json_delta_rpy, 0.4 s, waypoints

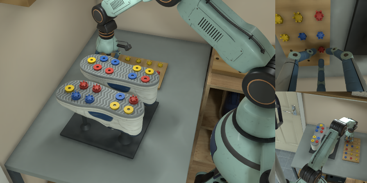R 561 -230 55, 0 0 -100, 53 85 0, 30, tips 0 -23 147, 21 11 147, -20 12 146. Base. Camera 144 714 895, 21 -69 -70, -95 -30 1

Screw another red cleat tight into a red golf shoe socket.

{"arm": {"position": {"x": 1.1, "y": 1.8, "z": -28.8}, "rotation": {"roll": -0.1, "pitch": -0.1, "yaw": 3.9}, "thumb": {"thumb_x": 0.0, "thumb_y": -0.8, "thumb_z": -0.1}, "index": {"index_x": 0.0, "index_y": 0.0, "index_z": 0.1}, "middle": {"middle_x": -0.2, "middle_y": 0.4, "middle_z": -0.1}}, "base": {"forward": 0.1, "left": 0.0, "turn_left": 0.0}}
